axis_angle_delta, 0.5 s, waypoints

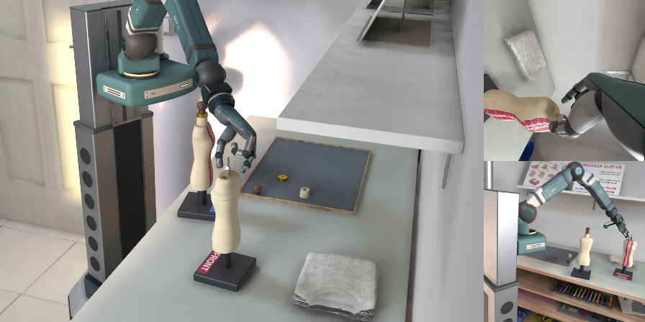R 721 -271 286, 23 -61 -76, 94 33 2, 26, tips 15 18 124, 15 76 125, 6 44 73. Base. Camera 1542 -1178 861, -60 68 -42, 74 67 3

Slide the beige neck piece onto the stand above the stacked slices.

position: -4.1 17.0 -6.0; rotation: 0.93 0.28 -0.24 22.8; gripper: 2.4; thumb: 0.0 0.1 0.1; index: 0.0 -0.1 0.0; middle: 0.0 0.0 0.1
base: 0.0 0.0 0.0
